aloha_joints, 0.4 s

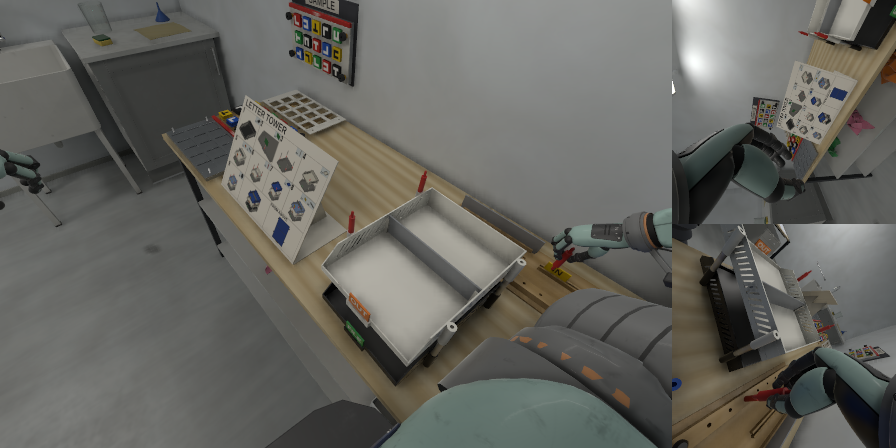R joints -41 39 63 100 119 -99 -45, 108 -636 188, 9 -21 -97, 90 44 -1, 6, tips 13 29 105, 18 49 105, 4 46 106. L joints 69 59 -45 104 92 -66 -5, 550 129 398, 55 5 -84, -27 95 -12, 28, tips 12 -19 105, 18 -60 106, 3 -60 105. Torso joints 356. Base. Head -34 46. Camera 73 -47 667, 55 -39 -74, -56 -83 2
[1.205, 1.030, -0.784, 1.823, 1.609, -1.151, -0.087, 0.34, 0.012, -0.019, 0.105, 0.018, -0.060, 0.106, 0.003, -0.060, 0.105, -0.709, 0.676, 1.095, 1.739, 2.084, -1.726, -0.777, 0.07, 0.013, 0.029, 0.105, 0.018, 0.049, 0.105, 0.004, 0.046, 0.106, 0.356, 0.000, 0.000, 0.000, -0.600, 0.800]

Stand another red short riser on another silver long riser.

[1.201, 1.029, -0.784, 1.823, 1.606, -1.149, -0.089, 0.35, 0.013, -0.020, 0.105, 0.017, -0.060, 0.105, 0.003, -0.060, 0.105, -0.800, 0.727, 1.114, 2.003, 2.186, -1.720, -0.592, 0.00, 0.012, 0.037, 0.103, 0.018, 0.046, 0.104, 0.004, 0.042, 0.104, 0.358, 0.000, 0.000, 0.000, -0.599, 0.799]
